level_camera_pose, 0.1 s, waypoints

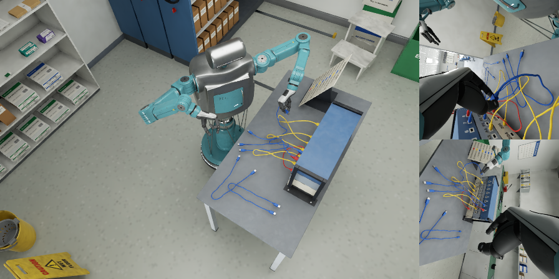R -91 1284 826, 20 76 -62, 95 0 30, 14, tips 16 26 124, 15 68 125, 6 43 74. L 346 1492 1096, 23 88 -42, 88 0 47, 3, tips 16 -33 124, 16 -58 125, 7 -45 62. Base. Camera 2526, -7 85 52, 100 9 0
R477821456520576438595500530014t500500500i500500500m500500500 L586873524523588458588500547003t500500500i500500500m500500500 B500500500

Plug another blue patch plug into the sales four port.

L594881519535588467569500572000t504472488i506527487
